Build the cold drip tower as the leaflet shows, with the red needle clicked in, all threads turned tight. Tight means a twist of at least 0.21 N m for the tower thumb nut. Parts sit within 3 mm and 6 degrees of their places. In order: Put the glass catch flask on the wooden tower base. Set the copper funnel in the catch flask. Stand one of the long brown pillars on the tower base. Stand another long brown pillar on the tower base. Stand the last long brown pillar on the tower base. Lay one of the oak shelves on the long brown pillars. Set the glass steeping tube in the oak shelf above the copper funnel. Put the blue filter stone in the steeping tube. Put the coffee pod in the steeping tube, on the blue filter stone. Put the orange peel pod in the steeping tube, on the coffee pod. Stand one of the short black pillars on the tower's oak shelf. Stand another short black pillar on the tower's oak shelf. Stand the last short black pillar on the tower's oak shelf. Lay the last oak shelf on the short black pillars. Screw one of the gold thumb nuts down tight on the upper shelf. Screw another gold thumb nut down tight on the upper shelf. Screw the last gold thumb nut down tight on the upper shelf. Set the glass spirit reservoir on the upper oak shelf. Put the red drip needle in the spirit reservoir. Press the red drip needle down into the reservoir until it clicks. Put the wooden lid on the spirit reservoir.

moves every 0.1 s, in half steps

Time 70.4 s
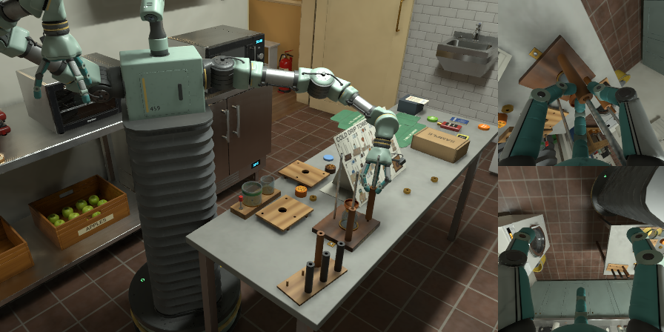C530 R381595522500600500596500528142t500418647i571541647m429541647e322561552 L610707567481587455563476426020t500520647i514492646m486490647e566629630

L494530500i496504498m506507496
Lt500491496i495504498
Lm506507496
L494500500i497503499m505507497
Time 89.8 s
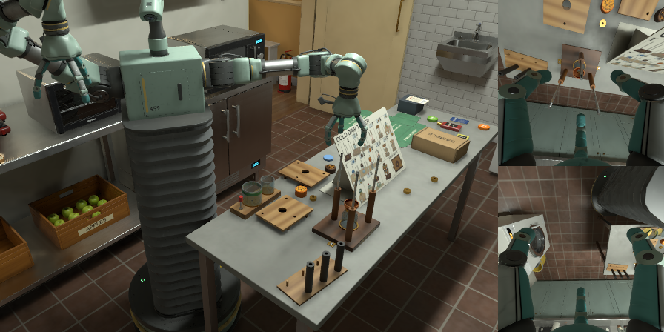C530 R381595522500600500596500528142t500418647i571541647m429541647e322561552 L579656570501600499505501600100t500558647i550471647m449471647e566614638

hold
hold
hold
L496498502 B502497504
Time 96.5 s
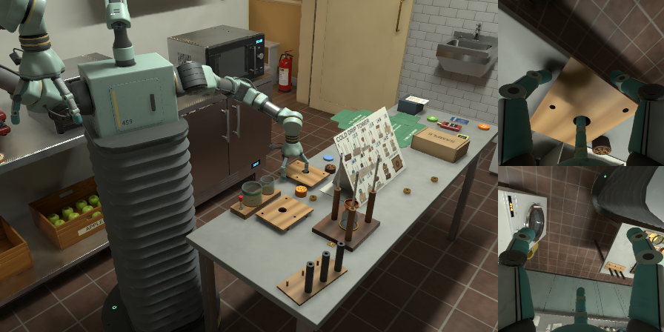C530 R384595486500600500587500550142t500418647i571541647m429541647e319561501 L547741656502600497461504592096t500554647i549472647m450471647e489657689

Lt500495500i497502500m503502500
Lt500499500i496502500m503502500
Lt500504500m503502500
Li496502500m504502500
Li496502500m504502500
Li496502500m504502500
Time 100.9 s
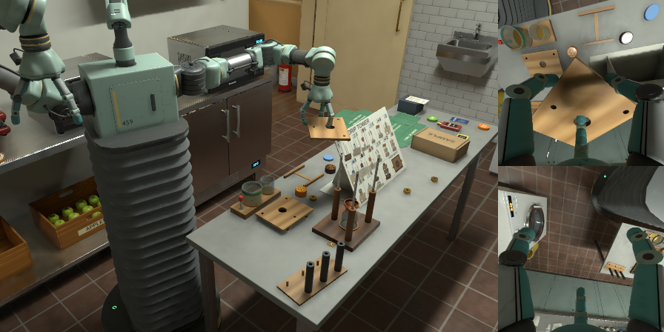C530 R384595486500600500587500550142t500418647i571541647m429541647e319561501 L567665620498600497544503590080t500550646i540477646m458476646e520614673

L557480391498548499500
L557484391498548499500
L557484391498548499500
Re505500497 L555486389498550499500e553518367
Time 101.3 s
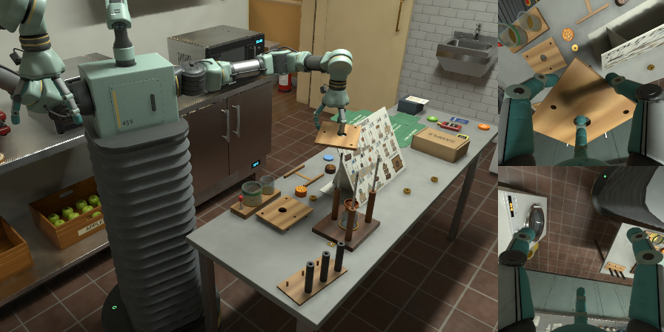C530 R384595486500600500587500550142t500418647i571541647m429541647e319561501 L578662602497600498567504574080t500550646i540477646m458476646e532618654

L555486389498550499500
L557484391500548497500
L554488396500546497500
L540506419500536497500e515486384
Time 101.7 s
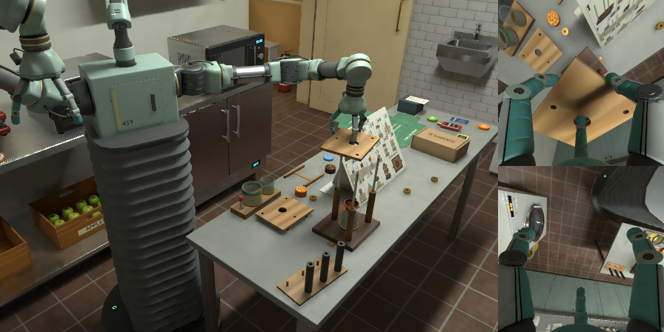C530 R384595486500600500587500550142t500418647i571541647m429541647e319561501 L588661583497600498585504553080t500550646i540477646m458476646e539618631

L525522445500526497500
L512522474
L505512491498506499500t499481497i471512492m530513492
hold
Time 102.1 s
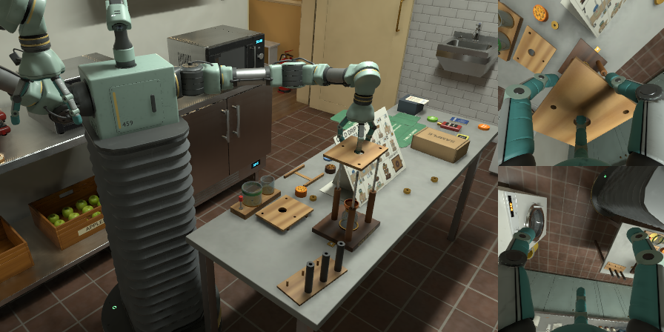C530 R384595486500600500587500550142t500418647i571541647m429541647e319561502 L592665576497600499590503543080t500550646i540477646m458476646e540618622

L497498500
hold
hold
hold
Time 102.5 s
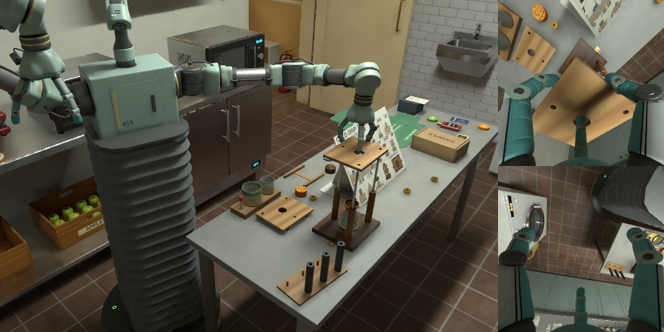C530 R384595486500600500587500550142t500418647i571541647m429541647e319561502 L592665576497600499591503542080t500549646i540477646m458476646e540618621

hold
hold
L495508503497500500500
L495518503
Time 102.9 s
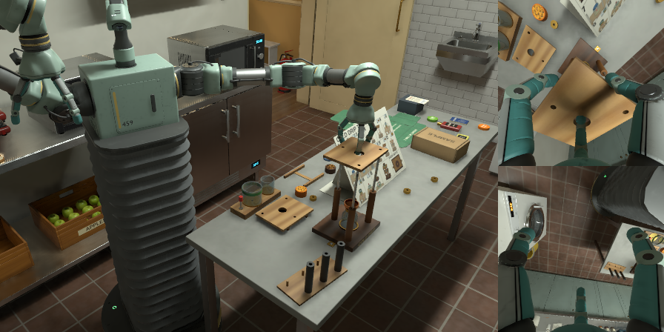C530 R384595486500600500587500550142t500418647i571541647m429541647e319561502 L592666576497600498591504542080t500549646i540477646m458476646e540618621

L495522503497500500500
L494518500
L494510500
hold
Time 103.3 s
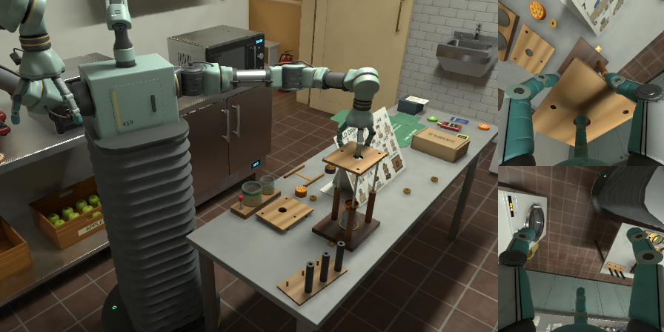C530 R384595486500600500587500550142t500418647i571541647m429541647e319561502 L592670576497600498591504542080t500549646i540477646m458476646e540620622

L496498502
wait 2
L497506500t499482497i472512492
L497516500498500499500
L497520500
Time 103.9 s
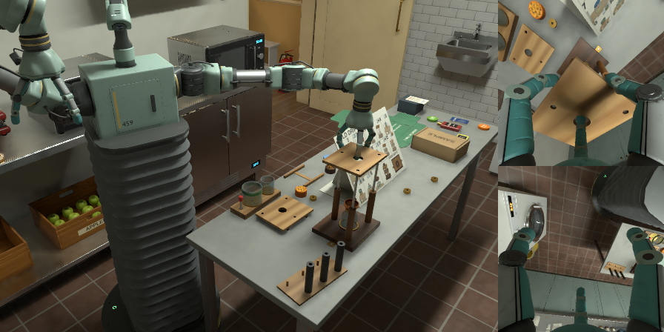C530 R384595486500600500587500550142t500418647i571541647m429541647e319561502 L592671576497600497591504542080t500549646i540477646m458476646e540621623

L496518502
hold
L496504502
hold
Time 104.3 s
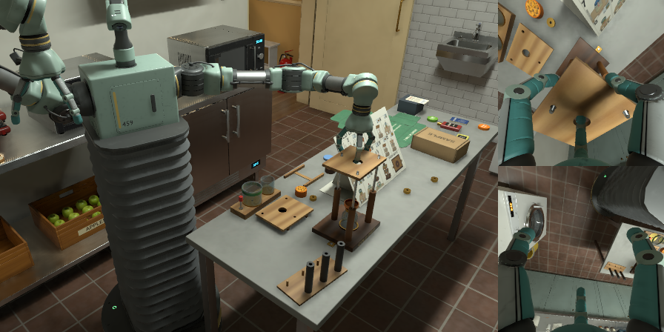C530 R384595486500600500587500550142t500418647i571541647m429541647e319561502 L592674576497600497590504542080t500549646i540477646m458476646e540622623

hold
hold
L496516499t499483497i472511492m531512491
L496540499
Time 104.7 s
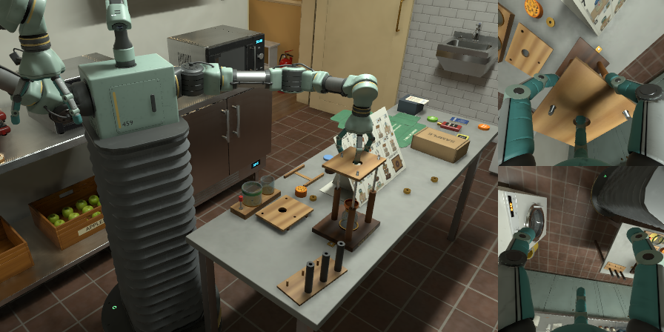C530 R384595486500600500587500550142t500418647i571541647m429541647e319561502 L592676576497600497591504542080t500549646i540476646m459475646e540623623

L494562500
L496574502
L496580502
L497582500
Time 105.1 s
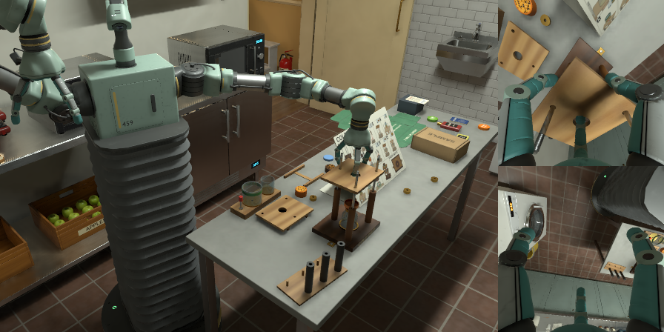C530 R384595486500600500587500550142t500418647i571541647m429541647e319561502 L592689576497600497590504542080t500549646i540476646m459475646e539628623

L496582499
L494580500500500500500
L494568500
L494550500
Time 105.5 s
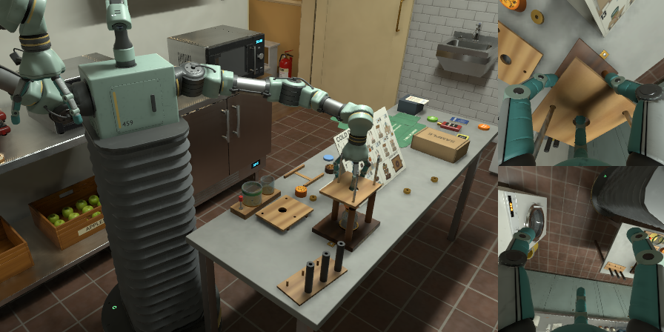C530 R384595486500600500587500550142t500418647i571541647m429541647e319561502 L592702576497600497590504543080t500549646i540476646m459475646e539634622

L496530499
hold
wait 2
L496496502t499484498i471510493
hold
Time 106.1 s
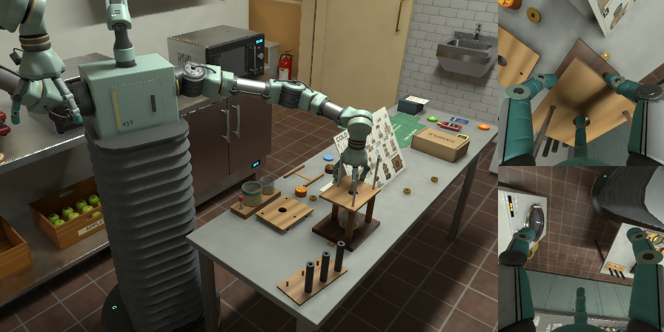C530 R384595486500600500587500550142t500418647i571541647m429541647e319561502 L592705575497600497590504543080t500549646i540476646m459475646e538636621

hold
L496496502500500500500t499492499i485505497m516507497
Lt500500499i500501500m501500500
Lt500501500i501499500m499499500
Lt500502500i502499500m498499500
Lt500503500i502498500m498498500
Lt500507500i508495500m494496500
Li507496500m493496500
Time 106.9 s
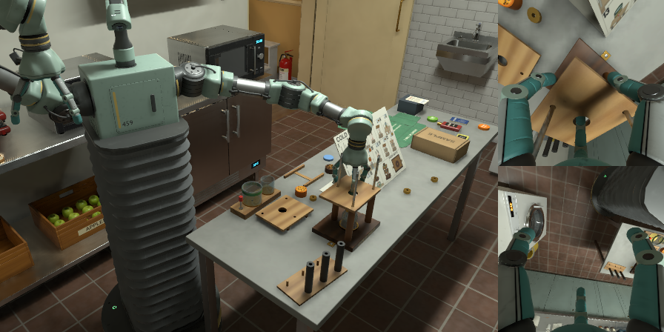C530 R384595486500600500587500550142t500418647i571541647m429541647e319561502 L592705575497600497590504543090t500554646i545474646m454473647e538636621

Lt500503500m495498500
Lm498500500
hold
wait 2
L497484500
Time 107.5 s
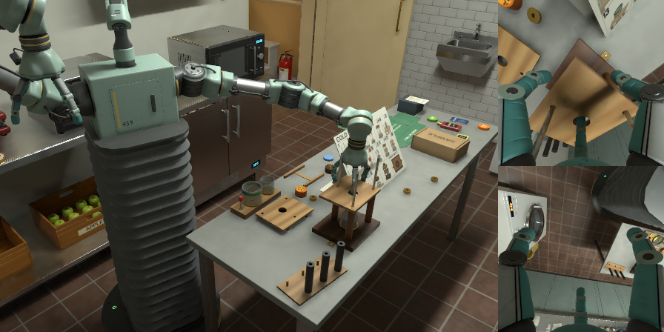C530 R384595486500600500587500550142t500418647i571541647m429541647e319561502 L592705576497600497590504543099t500557646i549471646m450471647e538636621

L497464500
L497434500
L496404502
L496384502
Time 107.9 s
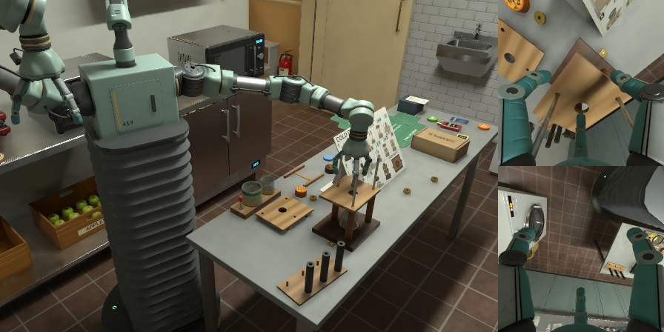C530 R384595486500600500587500550142t500418647i571541647m429541647e319561502 L592695575497600497590504543099t500557646i549471646m450471647e539632622

L496372502
L496368502
L494370500
L496382502
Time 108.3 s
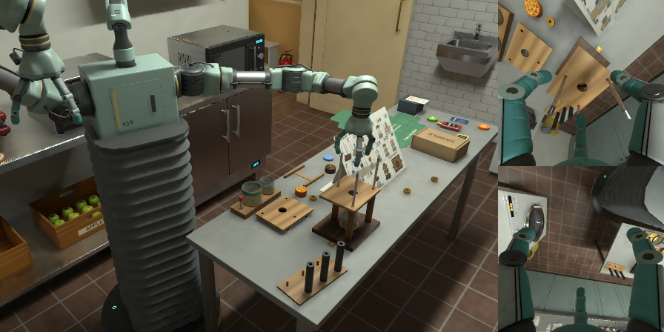C530 R384595486500600500587500550142t500418647i571541647m429541647e319561502 L592673576497600497590504543099t500557646i549471646m450471647e540623623

L496400502
L496428502
hold
hold
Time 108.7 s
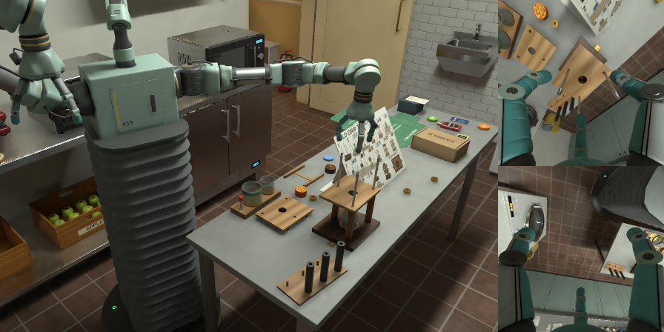C530 R384595486500600500587500550142t500418647i571541647m429541647e319561502 L592663576497600497590504543099t500557646i549471646m450471647e540617622

hold
hold
L474496512t500495500i496503500m504502500
L451496527i495503500
L420498545m504502500
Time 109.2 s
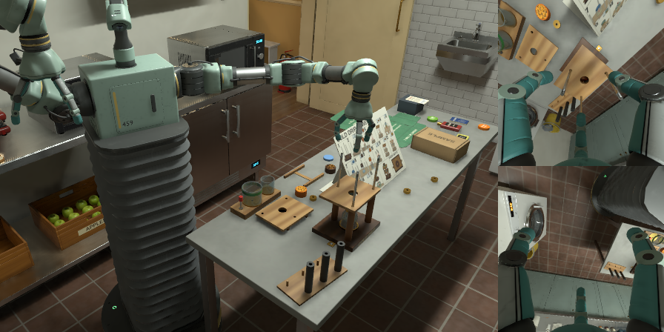C530 R384595486500600500587500550142t500418647i571541647m429541647e319561502 L589663577497600497590504543092t500554646i547473646m452472647e540617626

L397502559501498498500i496502500m504502500
L382512568t500491500i488507499m513507499
L378524569t500497500i497502500m503502500
L379542568t500501500i503499500m498499500
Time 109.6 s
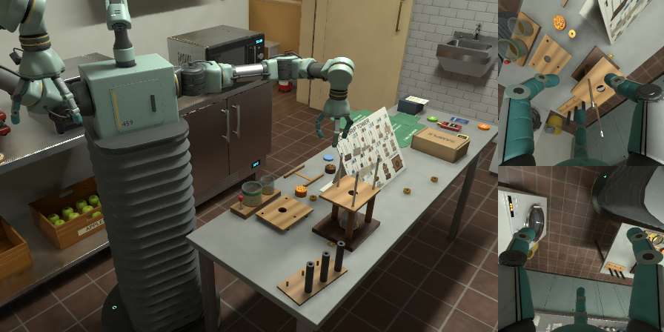C530 R384595487500600500587500550142t500418647i571541647m429541647e319561502 L572665587499600498590502543075t500547646i538478646m461477646e535619647

L383558563500500500500
L390574558
L398584555500498500500
L402590553
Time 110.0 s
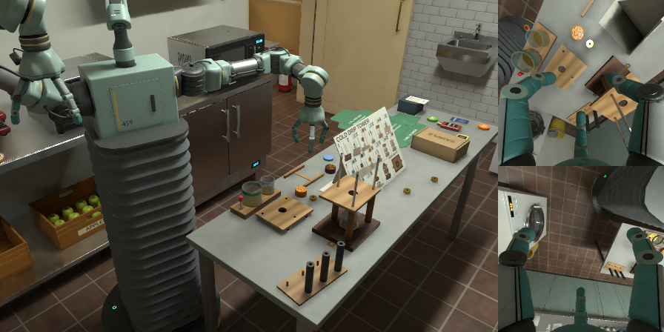C530 R384595486500600500587500550142t500418647i571541647m429541647e319561501 L553676597499600498590501544086t500551646i544475646m456474646e527617663

L406594551502498501500
L406596551
L406596551
L406596551500500500500
